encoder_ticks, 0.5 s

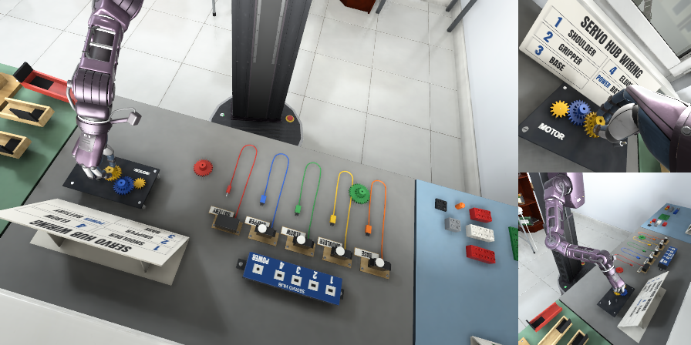R joints 24 47 -22 78 32 -57 32, 540 -401 90, 0 0 -100, 94 -35 0, 12, tips 13 26 104, 20 51 106, 5 51 105, -8 35 51, -18 34 46. Torso joints 709. Base. Camera 818 -86 705, -42 8 -90, -1 100 9
2317,2579,1803,2934,2409,1399,2408,12,13,26,104,20,51,106,5,51,105,-8,35,51,-18,34,46,709,0,0,2048

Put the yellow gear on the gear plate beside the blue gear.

2315,2569,1802,2923,2396,1407,2417,0,13,29,103,20,49,104,5,49,104,-8,34,52,-17,33,47,709,0,0,2048
